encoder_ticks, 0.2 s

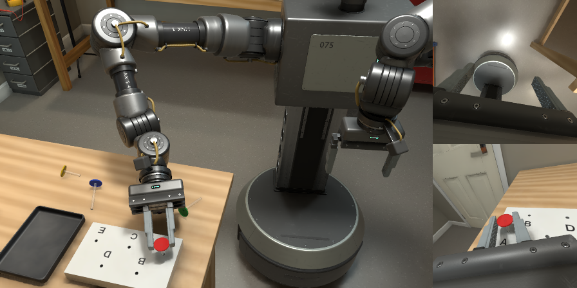R joints -58 117 21 110 26 -22 -83, 645 -411 59, 93 26 -25, 27 -96 0, 29. L joints 138 -6 -124 100 -42 41 -161, 457 -16 107, 0 0 -100, 0 -100 0, 110. Torso joints 532. Camera 1034 -267 654, -75 -7 -65, -9 100 0
1390,3377,2282,3303,2343,1796,1102,29,3623,1974,633,3184,1576,2515,221,110,532

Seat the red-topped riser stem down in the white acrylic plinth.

1381,3381,2278,3300,2356,1795,1099,0,3622,1974,633,3184,1576,2514,222,110,533
